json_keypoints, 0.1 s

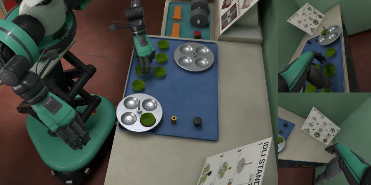R 447 -395 319, 0 0 -100, 99 -10 0, 96, tips 15 -12 123, 21 106 124, 4 106 125, -13 107 122, -28 104 102. L 414 119 56, -1 -1 -100, -76 66 0, 64, tips 15 -7 124, 24 -86 126, 6 -86 125, -10 -40 66, -21 -39 59. Base. Camera 827 -714 1073, -28 54 -79, 90 44 -1
{"right": {"points": [447.5, -394.8, 438.6, 389.4, -388.7, 318.9, 504.8, -400.5, 318.4], "thumb": [15.0, -12.0, 123.1], "index": [21.1, 105.7, 124.2], "middle": [4.0, 106.3, 125.3], "ring": [-12.5, 106.7, 121.6], "little": [-28.1, 104.4, 102.2]}, "left": {"points": [414.9, 120.1, 176.1, 382.4, 146.4, 56.1, 445.7, 91.6, 56.1], "thumb": [14.8, -7.3, 124.2], "index": [24.0, -85.9, 125.6], "middle": [5.9, -85.9, 125.0], "ring": [-9.6, -39.9, 65.6], "little": [-21.4, -39.3, 59.3]}, "base": [0.0, 0.0, 0.000]}

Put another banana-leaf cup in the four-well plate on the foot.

{"right": {"points": [447.6, -394.6, 438.7, 389.5, -388.6, 318.9, 504.9, -400.4, 318.5]}, "left": {"points": [415.9, 118.0, 167.2, 383.4, 144.4, 47.1, 446.8, 89.4, 47.2], "thumb": [15.0, -7.8, 124.2], "index": [24.0, -86.1, 125.6], "middle": [5.8, -85.7, 125.0], "ring": [-9.7, -39.9, 65.4], "little": [-21.2, -39.3, 59.4]}, "base": [-0.1, 0.0, 0.000]}
